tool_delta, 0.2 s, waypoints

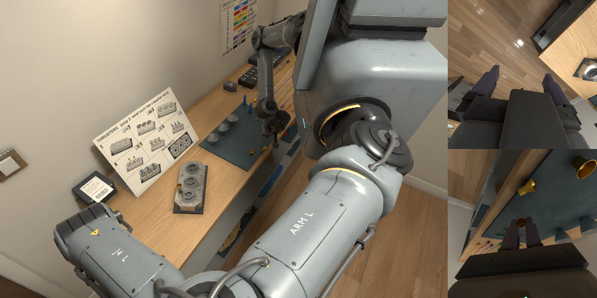R 209 891 902, -13 87 47, -97 -2 -24, 18. L -220 682 171, 0 100 0, 7 0 100, 94. Base. Camera 951, 0 74 67, 100 0 0

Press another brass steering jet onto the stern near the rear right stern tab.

R500551471498517505482 L500500500 B500500500
